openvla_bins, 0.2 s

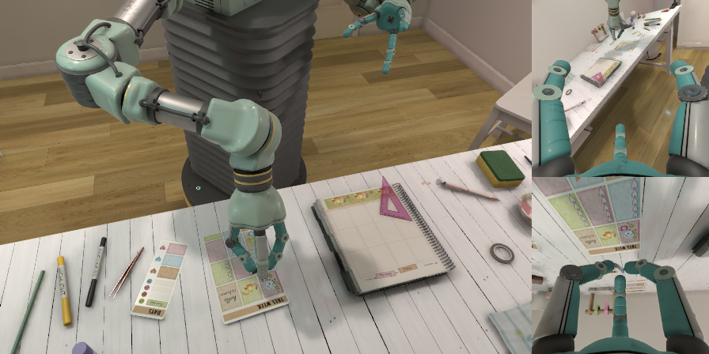R -8 153 605, 7 94 34, 92 7 -39, 16, tips 0 -19 145, 13 8 144, -13 7 144. L 280 -332 884, -46 82 -35, -89 -41 20, 142, tips 0 82 147, 71 -41 147, -71 -41 147. Camera 632, 1 -67 -74

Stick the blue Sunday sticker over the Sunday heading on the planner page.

164 128 129 127 124 122 29 128 128 128 128 128 128 128 128 128 128 128 128 128 128 128 255 128 128 128 128 128 128 128 128 128
